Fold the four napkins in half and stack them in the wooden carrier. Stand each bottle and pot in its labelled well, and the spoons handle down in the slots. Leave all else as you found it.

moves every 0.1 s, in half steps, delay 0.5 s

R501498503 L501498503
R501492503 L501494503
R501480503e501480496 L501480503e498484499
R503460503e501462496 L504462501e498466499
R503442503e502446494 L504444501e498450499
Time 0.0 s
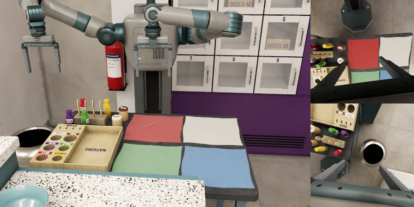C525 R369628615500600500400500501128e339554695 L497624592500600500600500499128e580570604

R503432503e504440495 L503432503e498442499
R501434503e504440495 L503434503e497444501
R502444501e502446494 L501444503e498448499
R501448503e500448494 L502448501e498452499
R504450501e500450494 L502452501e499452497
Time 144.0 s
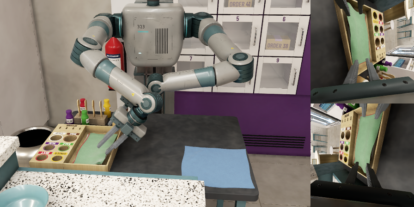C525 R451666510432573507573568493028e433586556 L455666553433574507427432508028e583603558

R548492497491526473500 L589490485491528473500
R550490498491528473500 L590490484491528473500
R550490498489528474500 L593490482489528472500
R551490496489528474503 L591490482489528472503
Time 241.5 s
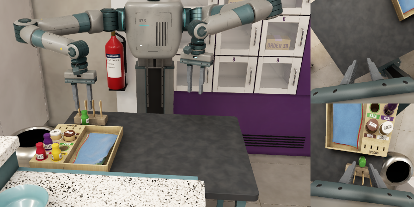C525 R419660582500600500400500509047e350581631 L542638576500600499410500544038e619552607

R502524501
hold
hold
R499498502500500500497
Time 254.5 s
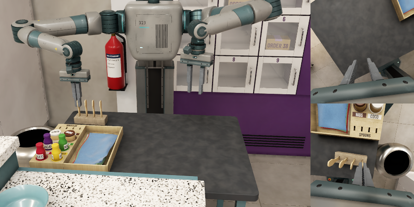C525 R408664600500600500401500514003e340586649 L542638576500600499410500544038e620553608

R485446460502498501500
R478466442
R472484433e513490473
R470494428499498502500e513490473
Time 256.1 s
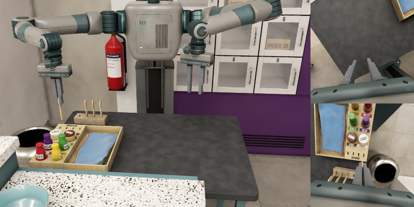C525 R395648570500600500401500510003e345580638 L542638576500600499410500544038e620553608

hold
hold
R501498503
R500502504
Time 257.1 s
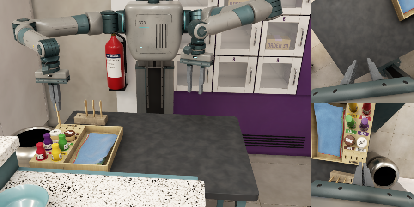C525 R394653566500600500400500510003e346582637 L542638576500600499410500544038e620553608

R501504503
hold
R502506501
R502508501
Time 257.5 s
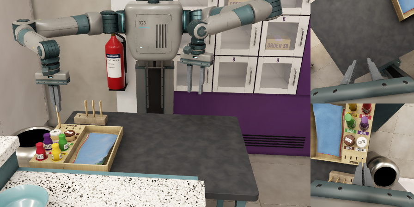C525 R394654567500600500400500510003e346583637 L542638576500600499410500544038e620553608

R502512501
R501512503
R501512503
R501512503
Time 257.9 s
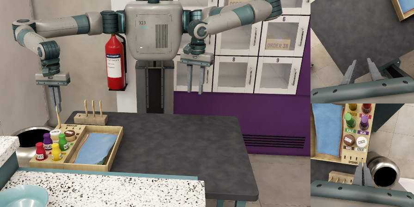C525 R394655567500600500400500510003e346583637 L542638576500600499410500544038e620553608

R501512503
R501512503
R501512503
R501512503
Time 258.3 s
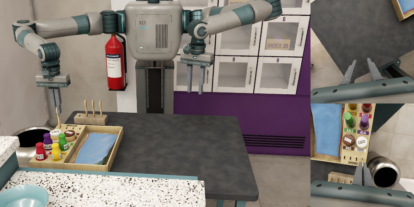C525 R394657566500600500400500510003e346584637 L542638576500600499410500544038e620553608

R502510501
R502506501
R502504501
R501504503
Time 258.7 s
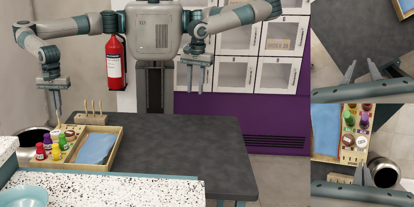C525 R394660567500600500400500510003e346585637 L542638576500600499410500544038e620553608

R501504503
hold
R501502503
R501502503e505496491
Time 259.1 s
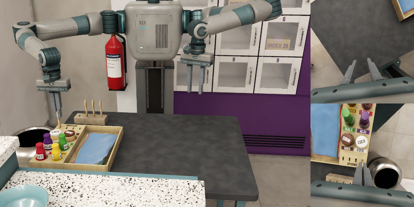C525 R394662566500600500400500510003e346586637 L542638576500600499410500544038e620553608

R501502503
R502502501
hold
R502502501
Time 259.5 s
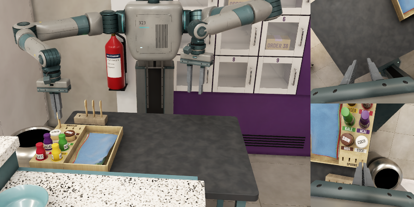C525 R394663567500600500400500510003e346586637 L542638576500600499410500544038e620553608

hold
R501498503
hold
hold
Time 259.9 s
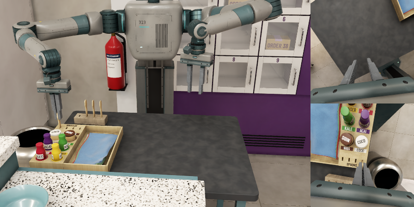C525 R394664567500600500400500510003e346585637 L542638576500600499410500544038e620553608

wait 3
R502498501500500500515
hold
R501496503
R501490503
R501480503
R501466503
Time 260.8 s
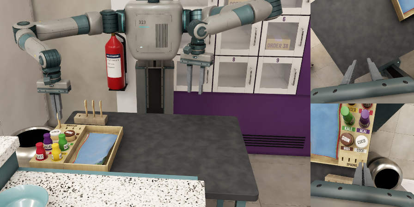C525 R394664567500600500400500510003e346585637 L542638576500600499410500544038e620553608

R503452503
R506436507
R510428513
R522440532
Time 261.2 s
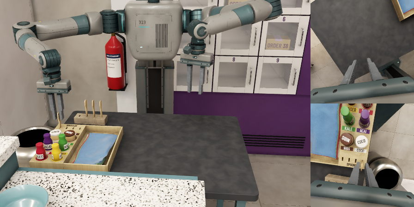C525 R394664567500600500400500510018e346585637 L542638576500600499410500544038e620553608

R536462551499502502500
R547482566
R550494569500502500500
R552500572503502499500e498496506
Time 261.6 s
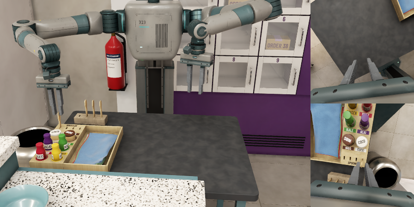C525 R394657567500600500400500510018e346583637 L542638576500600499410500544038e620553608

R552502572503504499500
R553502574
R553502574
R553504574500502500500
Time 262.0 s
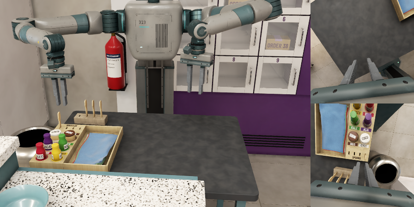C525 R399649573500600499401500510018e345581639 L542638576500600500410500544038e620553608

R550508569
R540530556500502500500
R528550539
R515562521503502499500
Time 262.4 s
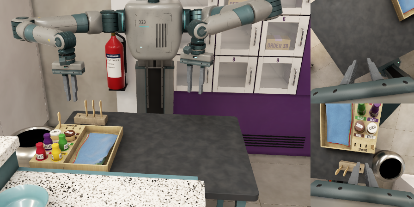C525 R407650585500600500401500512018e344580641 L542638576500600500410500544038e620553608

R507560509
R502546505e501516496
R501532503
R501516503
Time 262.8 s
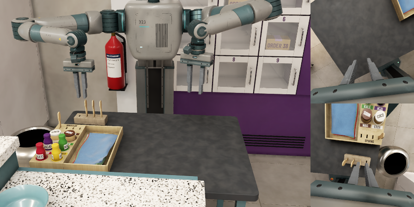C525 R416652596499600499401499513018e344581641 L542638576500600499410500544038e620553608

hold
hold
R501500503498500499496
hold
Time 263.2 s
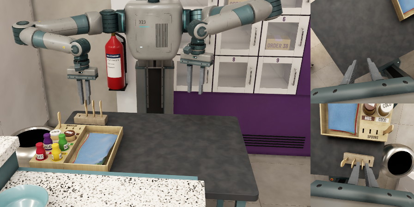C525 R417662598500600500401500514018e344586640 L542638576500600500410500544038e620553608

R501498503500500500496
hold
R501498503500500500497
hold
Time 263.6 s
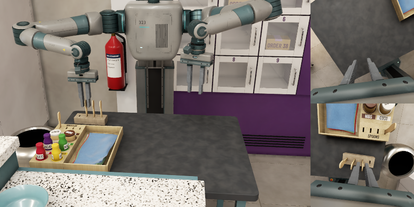C525 R417664599500600500401500514018e344586640 L542638576500600499410500544038e620553608

R501498503500500500497
hold
hold
R502490501500500500506
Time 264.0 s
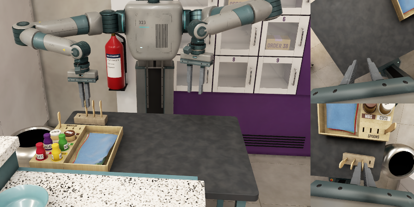C525 R417664599500600500401500514010e344586640 L542638576500600499410500544038e620553608

R502482501
R501468503
R499454502
R500440500
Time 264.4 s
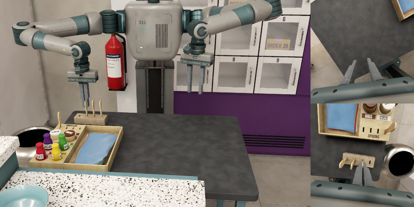C525 R417664599500600500401500514003e344586640 L542638576500600499410500544038e620553608

R498430495
R490436477
R482450459500498500500
R473470442
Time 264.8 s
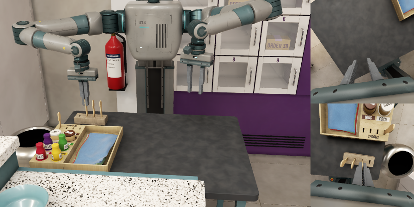C525 R418661599500600500401500514003e344586640 L542638576500600500410500544038e620553608

R468486434499496502500e508488486
R466494429
R466496429499496502500
R466498429
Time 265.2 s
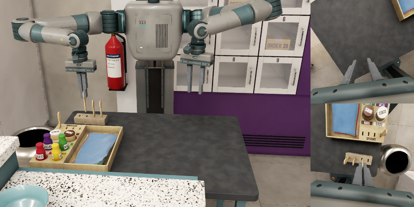C525 R416650596500600500401500514003e344582641 L542638576500600499410500544038e620553608

R467498429
R466500429497498501500
R467502431497496501500
R473512442
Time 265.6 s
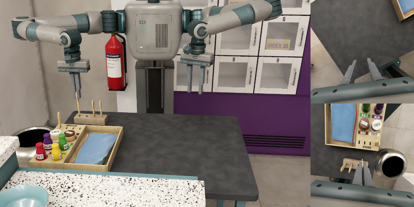C525 R411648585500600501401500512003e345580639 L542638576500600499410500544038e620553608

R480522458
R490526477
R495524490
R499514497
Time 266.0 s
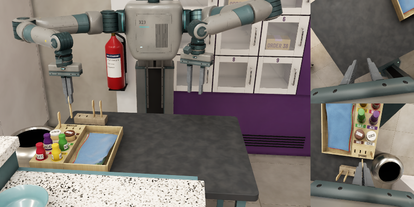C525 R405648573500600501401500511003e347580635 L542638576500600499410500544038e620553608

hold
hold
hold
hold
